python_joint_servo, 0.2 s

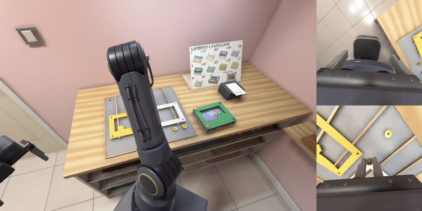R joints 13 29 -49 84 12 59 -60, 359 -569 112, 0 0 -100, 0 -100 0, 16. L joints -47 25 -5 86 -13 83 45, 377 -12 291, 0 0 -100, 0 -100 0, 110. Torso joints 479. Base. Head -64 48. Camera 6 -73 691, 29 -61 -74, -90 -43 0
right.servo_j([0.222, 0.504, -0.856, 1.469, 0.205, 1.030, -1.039])
right.gripper.move(0.016)
left.servo_j([-0.818, 0.435, -0.087, 1.502, -0.222, 1.449, 0.789])
left.gripper.move(0.110)
torso.move(0.479)
base.move(0.000, 0.000, 0.000)
head.move(-1.126, 0.833)

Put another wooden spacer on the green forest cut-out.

right.servo_j([0.316, 0.453, -0.866, 1.504, 0.210, 1.018, -1.105])
right.gripper.move(0.000)
head.move(-1.123, 0.834)
